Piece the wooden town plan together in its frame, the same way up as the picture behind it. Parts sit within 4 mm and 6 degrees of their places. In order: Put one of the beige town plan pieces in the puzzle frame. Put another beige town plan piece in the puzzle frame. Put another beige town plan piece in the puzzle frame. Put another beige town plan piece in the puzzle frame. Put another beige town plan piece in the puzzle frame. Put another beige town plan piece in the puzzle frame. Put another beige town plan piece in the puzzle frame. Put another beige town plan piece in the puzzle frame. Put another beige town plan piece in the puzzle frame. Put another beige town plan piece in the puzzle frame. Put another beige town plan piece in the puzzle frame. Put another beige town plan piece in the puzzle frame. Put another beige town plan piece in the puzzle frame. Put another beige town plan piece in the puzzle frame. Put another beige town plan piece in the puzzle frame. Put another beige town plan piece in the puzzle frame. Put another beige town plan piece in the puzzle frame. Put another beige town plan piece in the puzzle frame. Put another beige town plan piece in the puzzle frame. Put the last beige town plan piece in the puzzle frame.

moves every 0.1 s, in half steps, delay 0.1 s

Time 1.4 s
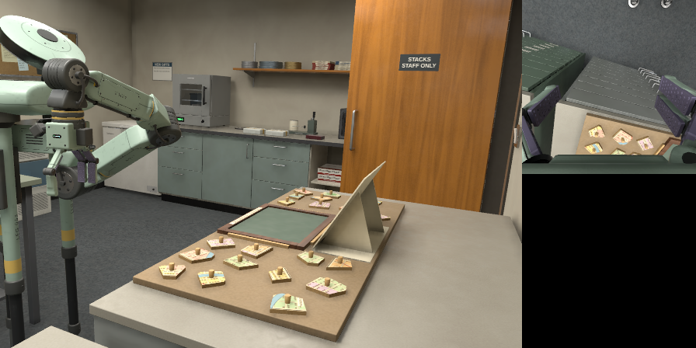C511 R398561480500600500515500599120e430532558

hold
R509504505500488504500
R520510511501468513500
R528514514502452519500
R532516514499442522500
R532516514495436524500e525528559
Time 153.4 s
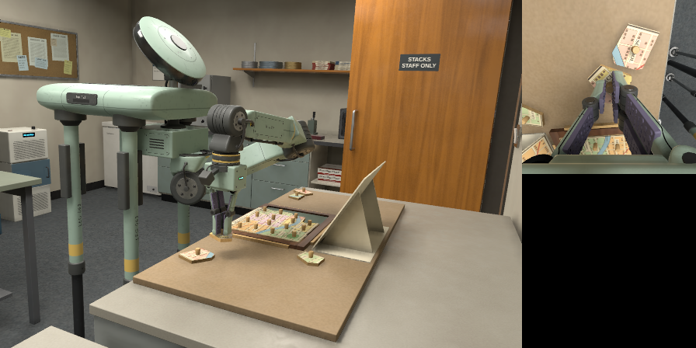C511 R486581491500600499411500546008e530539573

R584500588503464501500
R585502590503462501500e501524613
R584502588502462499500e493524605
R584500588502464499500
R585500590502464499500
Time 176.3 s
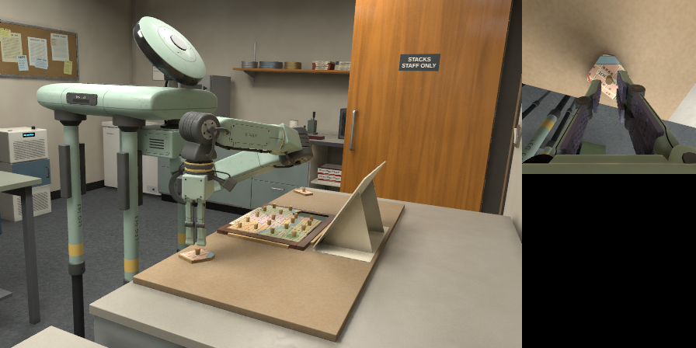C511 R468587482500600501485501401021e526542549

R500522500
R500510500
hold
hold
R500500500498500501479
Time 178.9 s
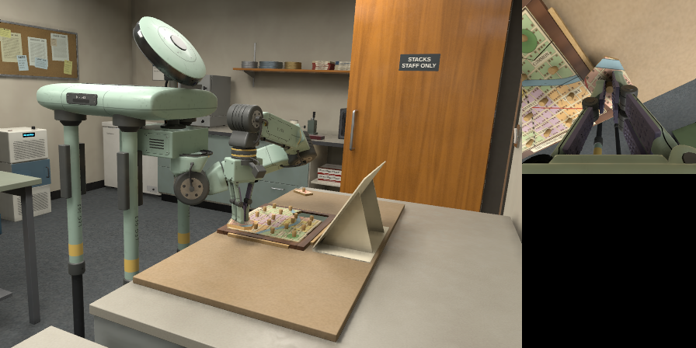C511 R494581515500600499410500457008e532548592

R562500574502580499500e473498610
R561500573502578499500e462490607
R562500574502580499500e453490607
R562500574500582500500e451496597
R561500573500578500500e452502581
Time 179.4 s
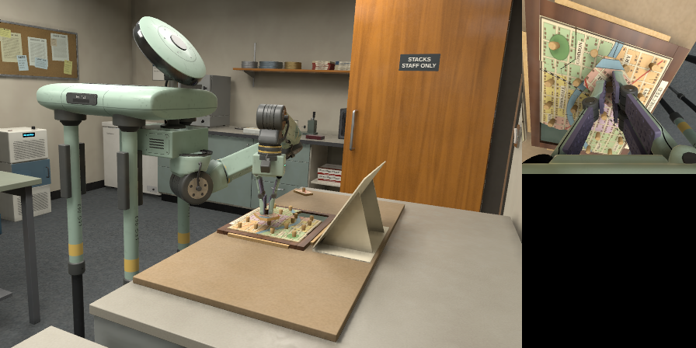C511 R511581535500600499405500531008e522548621

R563500572502576499500e448498576
R561500573502572499500e444492569
R561500573502568499500e449496560
R564500574501566497500e454506553
R561502573502560499500e454500547
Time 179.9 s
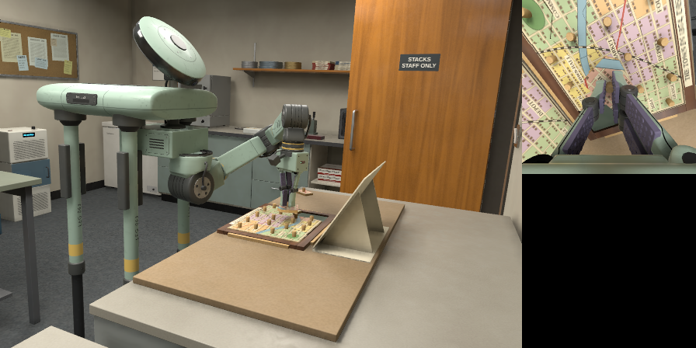C511 R526581554500600499440500580008e510548637

R560510569502552499500e455496539
R553518561500544500500e458494533
R533528537499526498500e475502521
R511532515501508497500e490508511
R501522502
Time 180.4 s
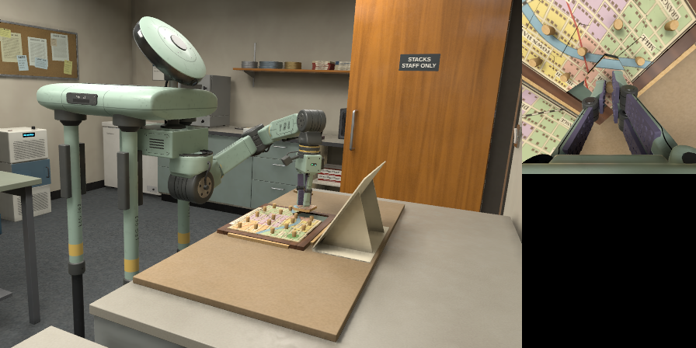C511 R539587569500600500473500596008e499549647

R500506500
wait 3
R501502497
R501506497
R501508497
R499510498
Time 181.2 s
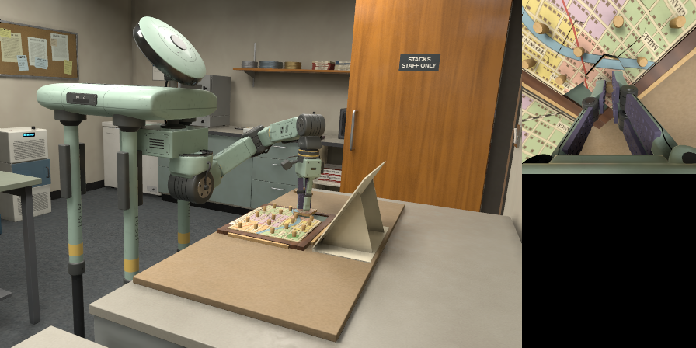C511 R539589569500600500473500596008e499550647

R498510501
R498508501
R497506499
R499504498
R500502500
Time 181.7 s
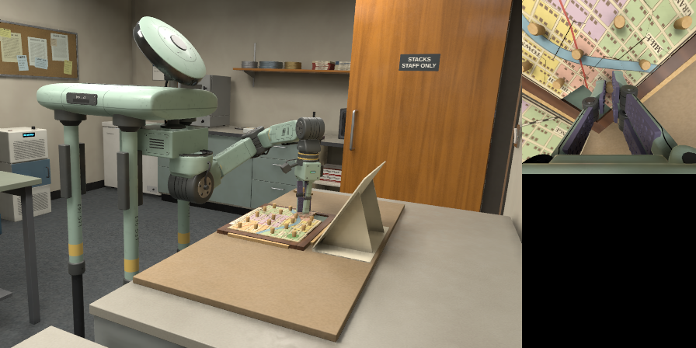C511 R539591568500600500473500596008e499551647

hold
hold
R500500500500500500511
hold
hold
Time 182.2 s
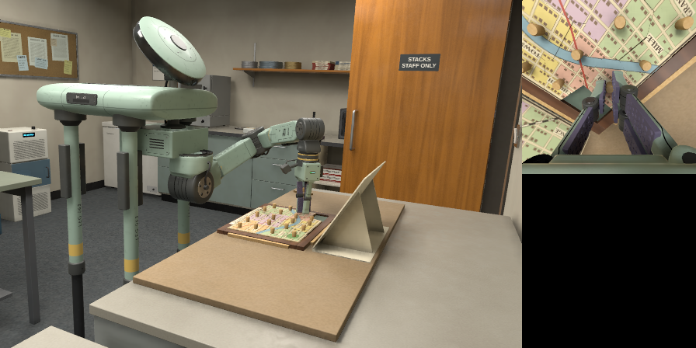C511 R539591568500600500473500596012e499551647

hold
hold
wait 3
R501476502500500500515
R502454513
R505454547500496500500
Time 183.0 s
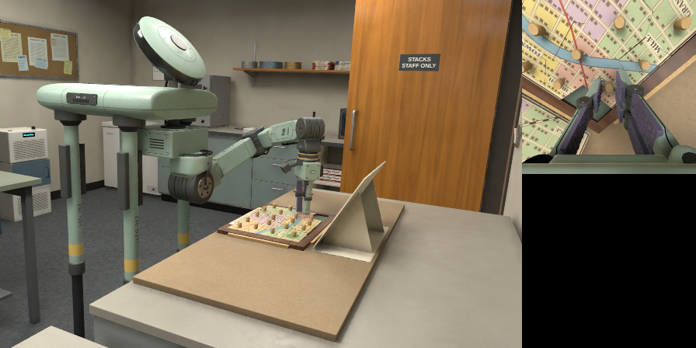C511 R539589569500600500473500596020e499550647

R509466584500492500500e439484534
R513480607500490500500e418482541
R513492616500490500500e424502541
R513500620501490502500e421496533
R515502619501488502500e424492527
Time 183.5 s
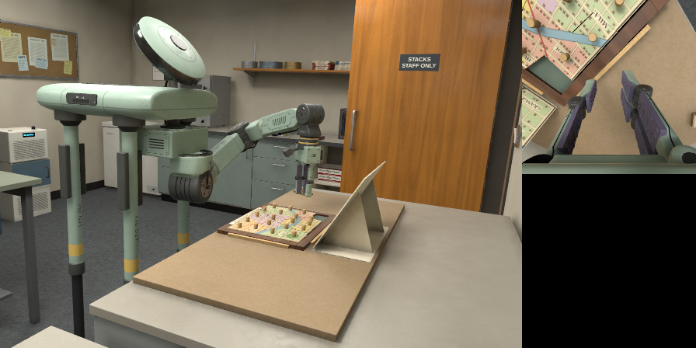C511 R541581594500600499466501594034e479547657

R513500616502488499500e440504522
R515500619502488499500e452514521
R515500619502488499500e450494511
R513500616502488499500e455482504
R512500609502490499500e469494504
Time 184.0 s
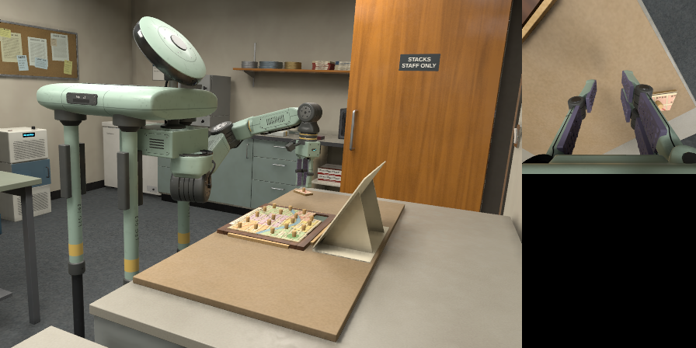C511 R545581627500600499455501589034e464547661

R513500602502490499500
R510502577502492499500
R507500556503492501500
R503500530
hold
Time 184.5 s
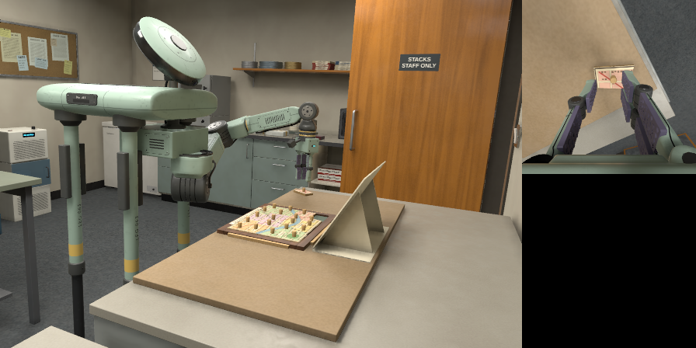C511 R547581649499600499448500585034e462548662

hold
hold
hold
R502516499499500498487
R501532497
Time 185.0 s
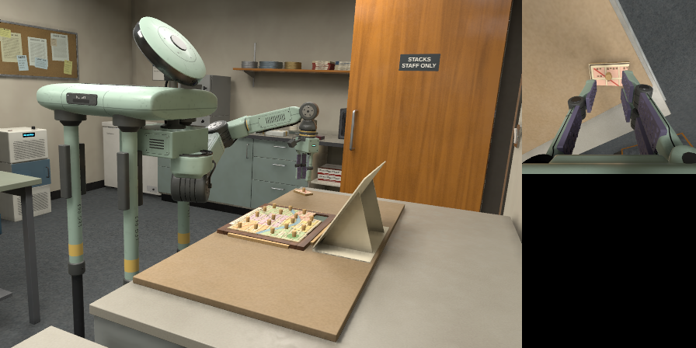C511 R547582649500600500448500585034e462549662

R499540498500500500500
R500540500
R500534500
R500524500
R502510499
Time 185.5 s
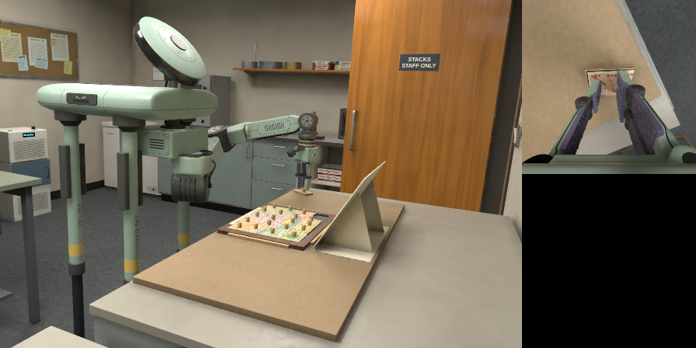C511 R547591649500600500448500585021e461553664

hold
hold
R500500500500500500479
hold
hold
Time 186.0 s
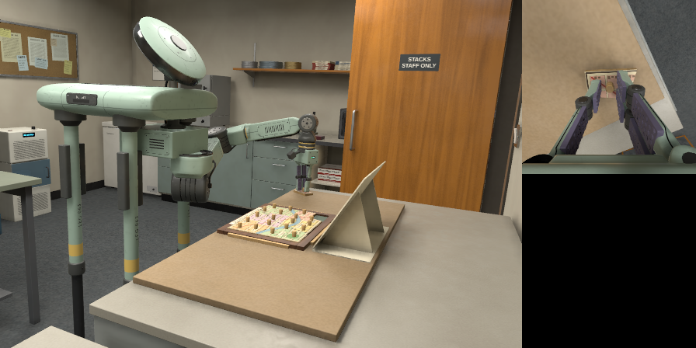C511 R547592649500600500448500585019e461554664

hold
hold
hold
hold
hold
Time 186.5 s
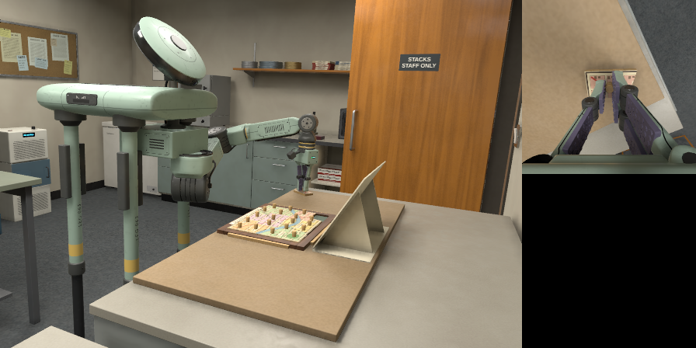C511 R547592649500600500448500585008e461554664

hold
hold
R500482500
R500462496500496500500
R501452469500482500500
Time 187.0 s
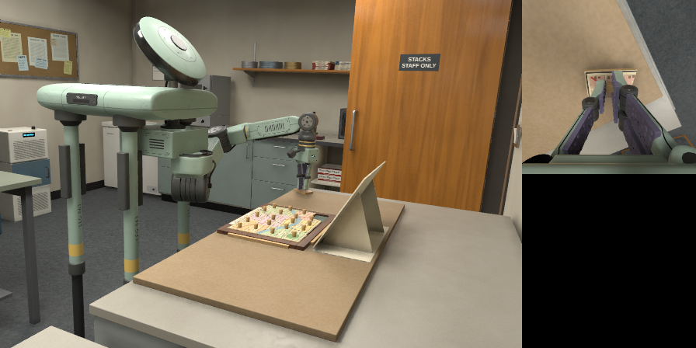C511 R547588648500600500447500585008e461552663

R500454440500464500500
R502468417501448502500
R503486403500436500500e525472483
R504496396500428500500e534490488
R504498401498424501500e541498489
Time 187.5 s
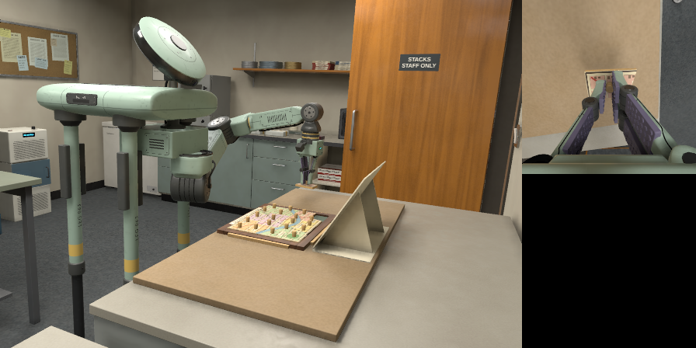C511 R548581626500600501412500548008e467544659

R504500401498418501500e545500487
R503502399499416498500e548498484
R502500397499414498500e552496479
R502500402498416501500e558498477
R503500399498416501500e566502471
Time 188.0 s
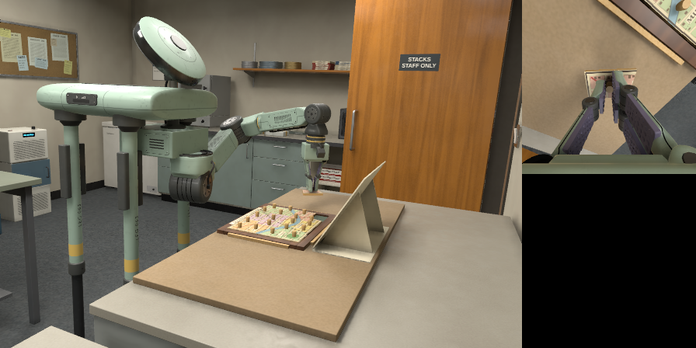C511 R549581601500600501402500481008e478542655

R504500396500418500500e569506467
R503500399499426498500e569508463
R502502402499430498500e559490456
R503510405498438501500e555490454
R502518412498450501500e554500456
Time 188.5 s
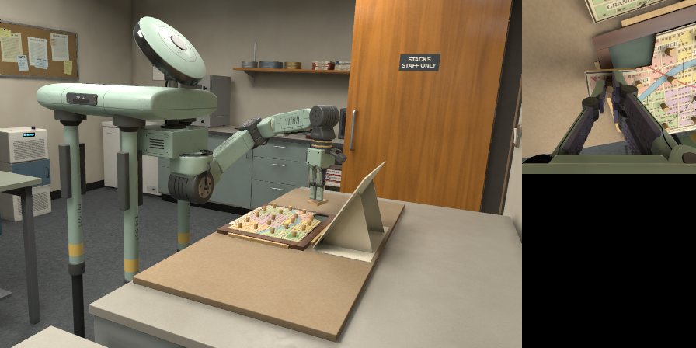C511 R550582574500600501438501421008e496542645

R501528442499470498500e536510474
R500534476
R500522496
R500508500498500501500
hold
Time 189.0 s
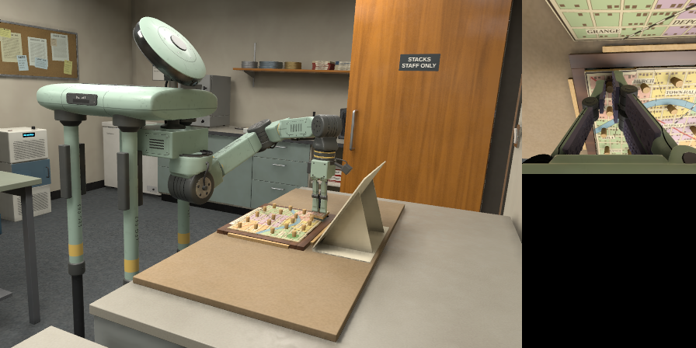C511 R550588563500600500454500411008e505543639

hold
R501500502
R501502502500502500500
R499504503500504500500
R499506503
R500506500
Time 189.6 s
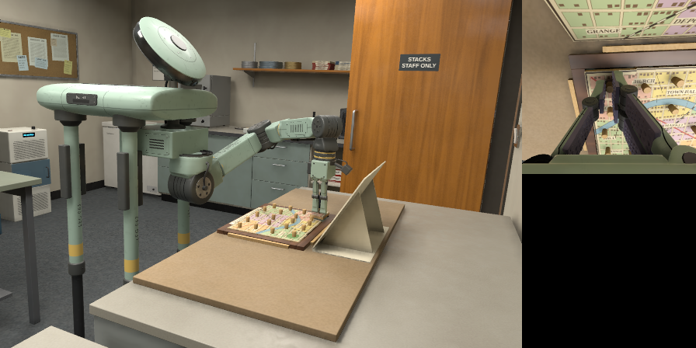C511 R550589563500600500452500412008e505544640

R500506500
R500506500
R500506500
R500506500
R501506502
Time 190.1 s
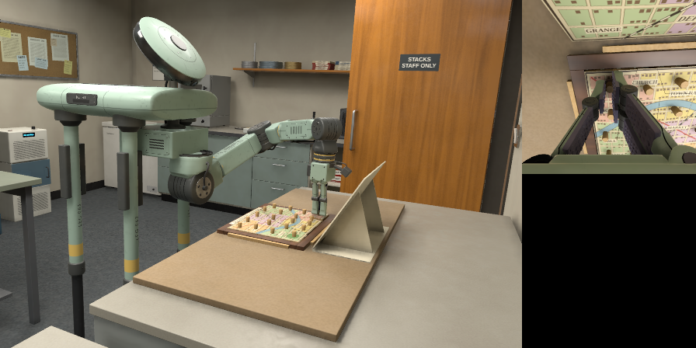C511 R550590563500600500452500412008e505545640

R501504502
R500502500
hold
hold
R500502500500500500511
hold
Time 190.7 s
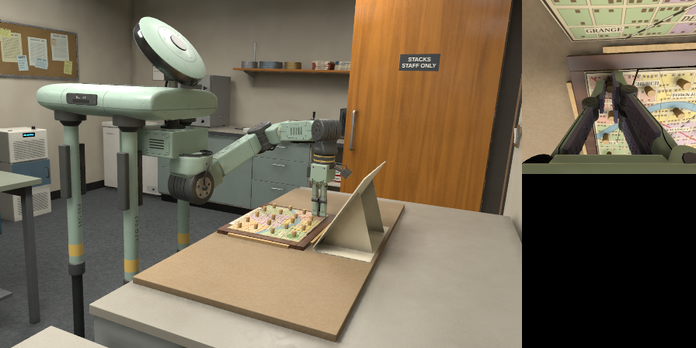C511 R550591564500600500452500412009e505545640

hold
hold
hold
hold
R500488500500500500540
R500468500500500500540
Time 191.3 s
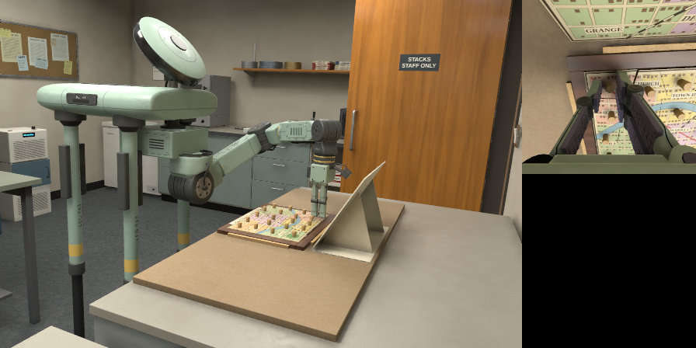C511 R550591564500600500453500412019e505545640

R505446502500500500540
R514428507500500500540
R526426512500500500540
R540434519500500500540
R545448520
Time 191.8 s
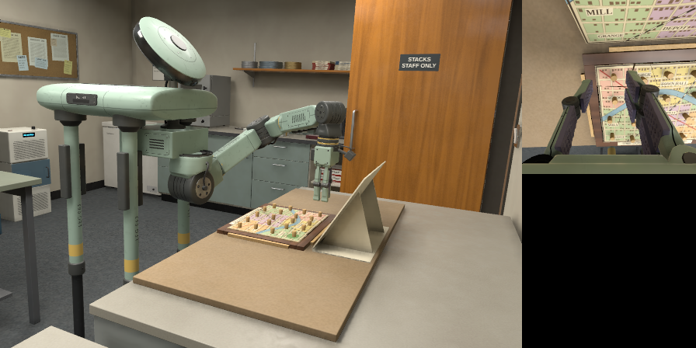C511 R553576565500600500453500412049e504539637

R537464518
R526478512
R512492506502500499500
hold
R500500500
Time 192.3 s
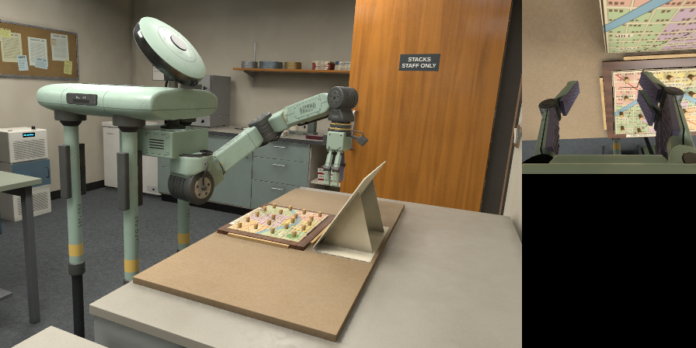C511 R561567569500600500452500412080e506536634

hold
hold
hold
hold
hold
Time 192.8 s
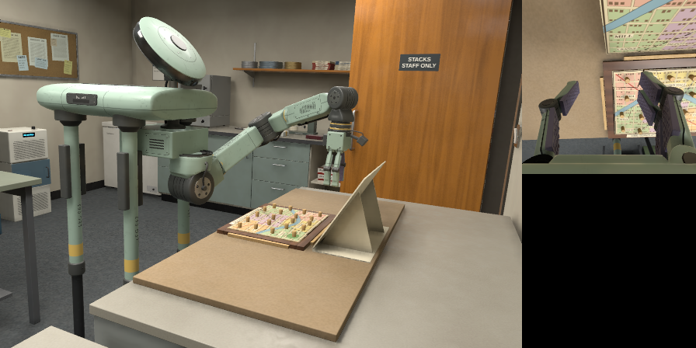C511 R561567569500600500452500412080e506536634

hold
hold
hold
hold
hold
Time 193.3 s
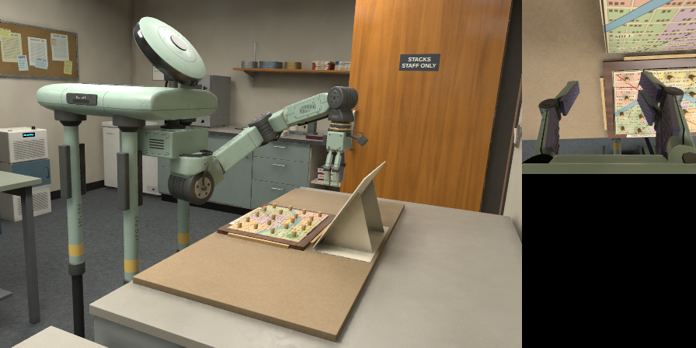C511 R561567569500600500452500412080e506536634

done
